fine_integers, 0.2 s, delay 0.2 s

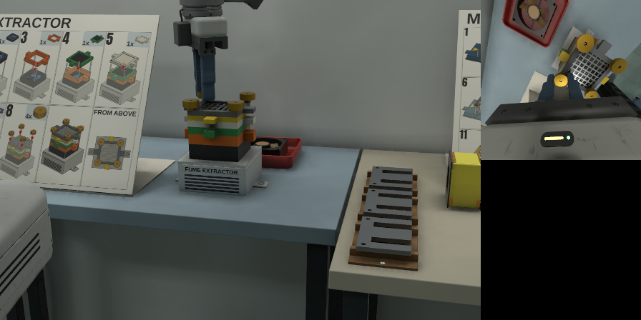R 462 -280 945, -1 -1 -100, -92 -40 1, 24. Base. Camera -553 -398 1141, 95 6 -30, 6 -100 -1
46176,-28039,94455,26173,-17218,-16,2363,0,0,0

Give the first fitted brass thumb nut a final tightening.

46141,-27974,94539,25569,-18100,73,3863,19,-1,0
